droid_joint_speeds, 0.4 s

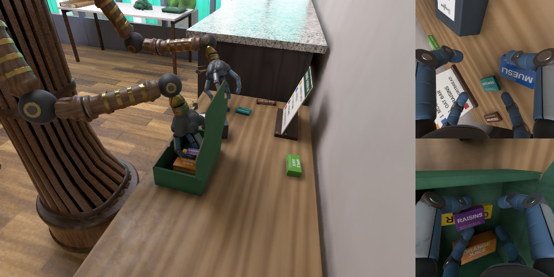R joints 28 24 -58 89 8 -81 77, 747 -102 845, 39 0 -92, 64 -71 28, 75, tips 0 -47 179, 47 0 179, 0 47 179, -47 1 179. L joints 62 25 -59 89 52 -72 -3, 757 300 896, 47 -47 -75, -87 -13 -47, 113, tips 0 66 179, 67 0 179, 0 -66 179, -67 0 179. Torso joints 487. Base. Camera 956 -810 1465, -20 77 -60, 96 27 3

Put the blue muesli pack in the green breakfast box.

[0.01, 0.00, 0.00, 0.01, 0.00, 0.00, -0.01, 0.62, 0.000, 0.000, 0.000, 0.000, 0.000, 0.000, 0.000, 0.000, 0.000, 0.000, 0.000, 0.000, 0.00, 0.00, 0.00, 0.00, 0.00, 0.00, 0.00, 0.42, 0.000, 0.000, 0.000, 0.000, 0.000, 0.000, 0.000, 0.000, 0.000, 0.000, 0.000, 0.000, 0.000, 0.000, 0.000, 0.000]
